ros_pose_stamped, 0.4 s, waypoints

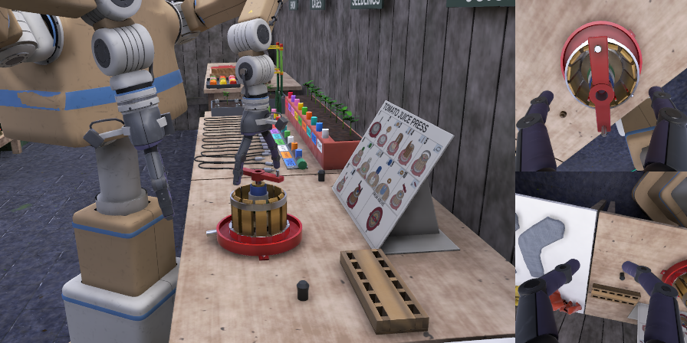R 375 -322 256, 21 2 -98, -59 80 -11, 56, tips 0 -37 146, 0 36 146. L 332 100 174, 0 0 -100, -26 -97 0, 126, tips 0 73 147, 0 -73 146. Base. Camera 802 -898 533, -40 86 -31, 91 42 -2
right_pose: {position: {x: 0.3754, y: -0.3217, z: 0.2556}, orientation: {x: -0.318, y: 0.942, z: -0.023, w: 0.102}}
right_gripper: {position: 0.0562}
right_thumb: {thumb_x: 0.0000, thumb_y: -0.0366, thumb_z: 0.1458}
right_index: {index_x: 0.0000, index_y: 0.0362, index_z: 0.1464}
left_pose: {position: {x: 0.3323, y: 0.1003, z: 0.1740}, orientation: {x: 0.991, y: -0.130, z: 0.002, w: 0.001}}
left_gripper: {position: 0.1261}
left_thumb: {thumb_x: 0.0000, thumb_y: 0.0728, thumb_z: 0.1466}
left_index: {index_x: 0.0000, index_y: -0.0735, index_z: 0.1465}
base: {forward: 0.0000, left: 0.0000, turn_left: 0.000}

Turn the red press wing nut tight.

right_pose: {position: {x: 0.3753, y: -0.3218, z: 0.2555}, orientation: {x: -0.318, y: 0.942, z: -0.022, w: 0.102}}
right_gripper: {position: 0.0567}
left_pose: {position: {x: 0.3146, y: 0.1417, z: 0.1729}, orientation: {x: 0.991, y: -0.130, z: 0.002, w: 0.001}}
left_thumb: {thumb_x: 0.0000, thumb_y: 0.0746, thumb_z: 0.1460}
left_index: {index_x: 0.0000, index_y: -0.0738, index_z: 0.1464}
base: {forward: -0.0001, left: 0.0001, turn_left: 0.000}
